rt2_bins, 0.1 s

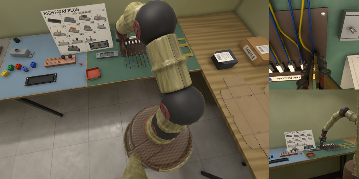R 715 -102 31, 44 -16 -88, 34 94 0, 1. Base. Camera 30 162 736, 37 -20 -91, -47 -88 0

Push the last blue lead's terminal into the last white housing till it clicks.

0 128 128 128 128 128 128 255 128 128 128
